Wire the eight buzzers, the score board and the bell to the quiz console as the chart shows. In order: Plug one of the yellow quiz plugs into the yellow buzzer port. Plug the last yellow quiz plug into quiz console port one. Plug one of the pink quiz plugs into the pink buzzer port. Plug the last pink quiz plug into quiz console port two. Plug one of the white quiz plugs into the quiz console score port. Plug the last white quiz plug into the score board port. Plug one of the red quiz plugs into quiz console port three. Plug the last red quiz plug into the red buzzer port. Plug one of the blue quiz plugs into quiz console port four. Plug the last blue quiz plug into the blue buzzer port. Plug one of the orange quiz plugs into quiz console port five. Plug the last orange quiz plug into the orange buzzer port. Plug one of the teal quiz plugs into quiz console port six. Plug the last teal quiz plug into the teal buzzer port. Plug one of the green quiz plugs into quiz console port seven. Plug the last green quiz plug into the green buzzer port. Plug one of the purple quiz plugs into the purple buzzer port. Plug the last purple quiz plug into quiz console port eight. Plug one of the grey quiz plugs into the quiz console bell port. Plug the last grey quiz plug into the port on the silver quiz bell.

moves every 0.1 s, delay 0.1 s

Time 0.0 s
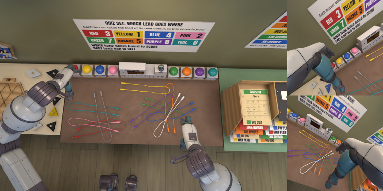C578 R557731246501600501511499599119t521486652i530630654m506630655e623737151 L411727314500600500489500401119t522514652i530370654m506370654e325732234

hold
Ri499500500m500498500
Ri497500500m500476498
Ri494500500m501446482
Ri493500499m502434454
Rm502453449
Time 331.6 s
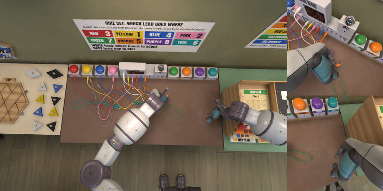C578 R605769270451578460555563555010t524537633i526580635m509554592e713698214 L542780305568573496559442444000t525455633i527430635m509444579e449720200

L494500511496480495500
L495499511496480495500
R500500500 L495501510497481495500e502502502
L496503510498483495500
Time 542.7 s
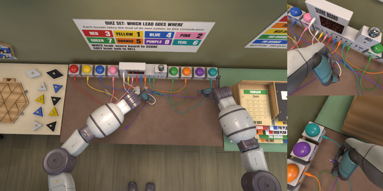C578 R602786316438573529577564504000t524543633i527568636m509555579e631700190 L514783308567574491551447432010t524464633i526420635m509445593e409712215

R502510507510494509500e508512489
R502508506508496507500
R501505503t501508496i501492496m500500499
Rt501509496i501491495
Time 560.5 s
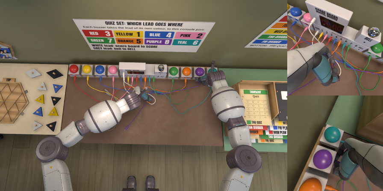C578 R602795339445580525581558491000t521545633i527569637m509555579e617705217 L515783307566574491551447432010t524464633i526420635m509445593e398712228

R500498499
R500499498
R499499498
R499499498
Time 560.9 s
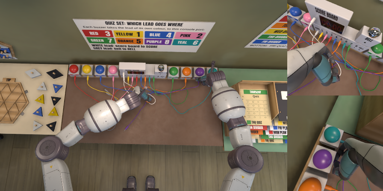C578 R602795339445580525581558491000t522545633i528569637m509555579e618705217 L514783308566574491551446433010t524464633i526420635m509445593e398712228

hold
hold
R500500500t502510495i502489494
Rt500501500i500499500
R499500500t500499500i500501500
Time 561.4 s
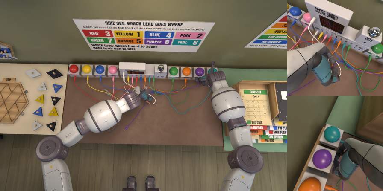C578 R603795339445580525581558491000t522544633i528569637m509555579e618705217 L514783308566574491551446433010t524464633i526420635m509445593e398712228

hold
Rt500499500i500501500
R500500500t500498500i500501500
R503495497t500494500i499506500m500500501
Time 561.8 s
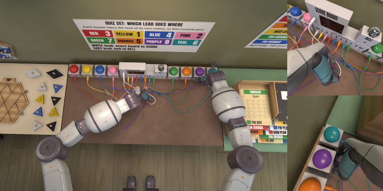C578 R602795339445580525581558491000t522543633i528570637m509555579e618705217 L515783308566574491551446433010t524464633i526420635m509445593e398712228

R506489493t501491500i498512499m500499506
R506483486t502493500i499510499m500500507
R503480478t501497500i499504499m500500507
R497479470499499499500t501501500m500500507e532481478
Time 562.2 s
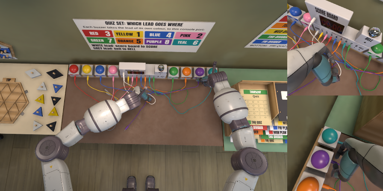C578 R604789334446580525581558491013t524535633i526581636m509555586e626701212 L514783308567574491551446433010t524464633i526420635m509445593e398712228

R493479465499497497500m500499506e532479476
R492483461499495493500m500500505e529480475
R494486460499493491500e526483476
R496491466498493491500
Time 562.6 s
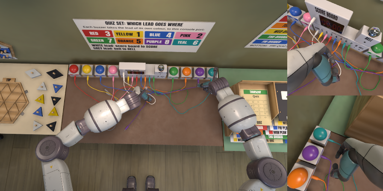C578 R602783321450584523585552495011t524536633i526580636m509554592e638693202 L514783308567574491551446433010t524464633i526420635m509445593e398712228

R498497475498495493500
R499498488
R500499496499498499500
R501501499499499500500
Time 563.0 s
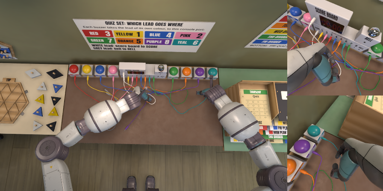C578 R601781312456588519589545500011t524536633i526580636m509555593e642691198 L514783308566574491551446433010t524464633i526420635m509445593e398712228

hold
R500500500
hold
hold
R499500500
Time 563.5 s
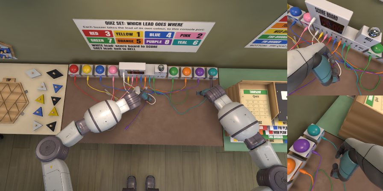C578 R601781312456588519589545500011t524536633i526580636m509555593e642691199 L514783308566574491551446433010t524464633i526420635m509445593e398712228

hold
hold
hold
R494499498500496499500 L493493494501501502500
R487498495501492499500 L484485488502503503500
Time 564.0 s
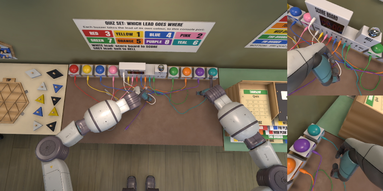C578 R601781312456588518589545500011t524536633i526580636m509555593e642691199 L514783307566574491551447432010t524464633i526420635m509445593e397712228

R478497491502487498500 L473475481503505505500
R472496488502484497500e503495497 L466470475503506507500e466477488
R468496487502482497500e502494498 L462466472504507508500e463472485
R468496488503481497500e502495498 L462465472504507508500e463472483
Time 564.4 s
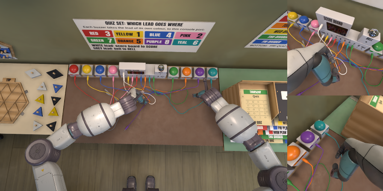C578 R590780307456589511589541521011t524536633i526580636m509555593e643690198 L501771298558581491550456426010t524464633i526420635m509445593e384704223

R468498487503480497500e502498497 L462465472504507508500e464474481
R468498487503480498500e502498498 L462466471504507509500e465475479
R468497488503481498500 L462465471504507509500e466476477
R468497488504481499500 L462466471504507508500e467477475
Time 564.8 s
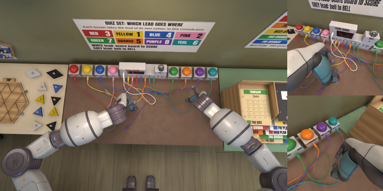C578 R578779301458591503581535546011t524536633i526580636m509555593e643688197 L485758286548588492548467419010t524464633i526420635m509445593e370694214

R467498487504481499500 L462466472503507508500e468478474
R468497487504481499500 L464469473503507507500e472480474
R468498487503481499500 L472474479503505506500
R469498488504481500500 L481482485502503504500
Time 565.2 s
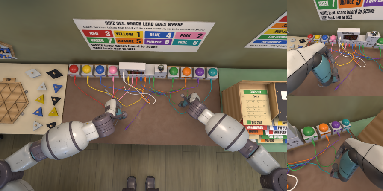C578 R564777296460592498566531568011t524536633i526580636m509555593e643688197 L471745276539592494543476413010t524464633i526420635m509445593e358686203

R469500488504481500500 L490491492500502503500
R469501488504481500500
R469501487504480500500e498500502
R469502487504481501500e498499502
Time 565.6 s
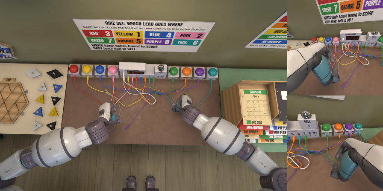C578 R553777291462592493549526583011t524536633i526580636m509555593e643689197 L468743273536593494542478412010t524464633i526420635m509445593e356685201

R469501488504481502500e497501503
R469502487504481502500e497503503
R470503487504481502500e496504504
R470503488504481502500e495504505
